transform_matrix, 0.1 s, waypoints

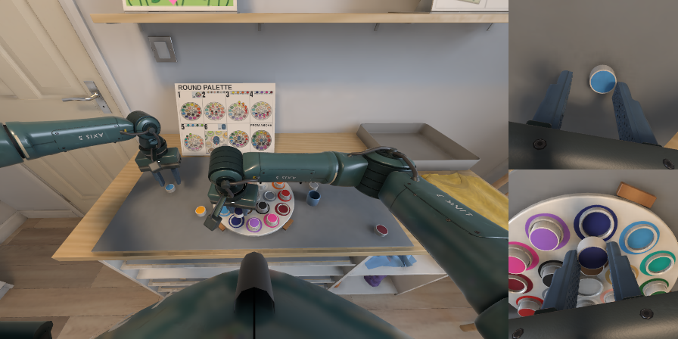R 385 44 892, 20 -4 -98, 17 99 0, 28. L 505 286 883, -1 1 -100, -19 98 1, 42. Base. Head 0 43. Camera 112 0 1307, 73 0 -68, 0 -100 0
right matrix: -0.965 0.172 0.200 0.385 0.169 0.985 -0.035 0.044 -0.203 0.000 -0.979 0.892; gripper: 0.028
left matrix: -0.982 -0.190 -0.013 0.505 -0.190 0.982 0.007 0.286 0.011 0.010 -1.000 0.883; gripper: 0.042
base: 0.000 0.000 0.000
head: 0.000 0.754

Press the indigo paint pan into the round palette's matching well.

right matrix: -0.965 0.173 0.197 0.375 0.170 0.985 -0.031 0.054 -0.200 0.004 -0.980 0.888; gripper: 0.000
left matrix: -0.983 -0.185 -0.014 0.507 -0.185 0.983 0.010 0.300 0.012 0.013 -1.000 0.879
head: -0.003 0.752
